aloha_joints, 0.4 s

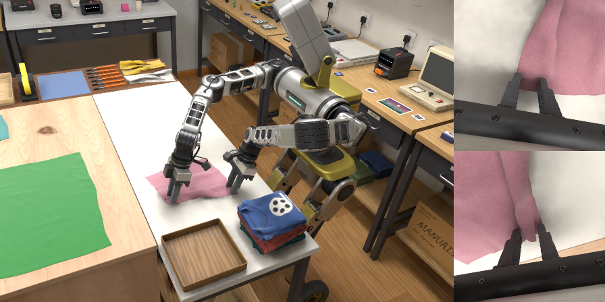R joints 90 -2 -101 52 -95 70 62, 590 40 881, 28 6 -96, 8 99 8, 27. L joints 115 23 -126 125 -108 59 101, 386 76 876, 34 -3 -94, -8 -100 0, 27. Torso joints 368. Base. Camera 905 961 1767, -39 -71 -58, -89 45 5
[1.999, 0.408, -2.193, 2.189, -1.885, 1.025, 1.765, 0.25, 1.574, -0.042, -1.754, 0.903, -1.660, 1.218, 1.082, 0.24, 0.368, 0.000, 0.000, 0.000]

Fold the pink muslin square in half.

[1.992, 0.393, -2.190, 2.181, -1.889, 1.028, 1.774, 0.17, 1.574, -0.043, -1.754, 0.901, -1.659, 1.218, 1.081, 0.24, 0.368, 0.000, 0.000, 0.000]
